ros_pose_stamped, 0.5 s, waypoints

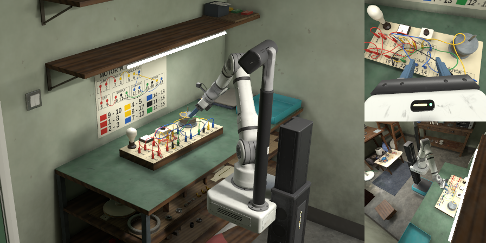R 598 -289 195, 61 20 -76, 31 -95 0, 54. Base. Camera -1007 1899 1337, 56 -73 -40, -79 -61 1
pose: {position: {x: 0.5976, y: -0.2892, z: 0.1948}, orientation: {x: -0.928, y: -0.145, z: -0.340, w: 0.054}}
gripper: {position: 0.0539}
base: {forward: 0.0000, left: 0.0000, turn_left: 0.000}

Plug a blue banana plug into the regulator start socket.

pose: {position: {x: 0.5190, y: -0.2507, z: 0.2610}, orientation: {x: -0.928, y: -0.150, z: -0.338, w: 0.049}}
gripper: {position: 0.0699}
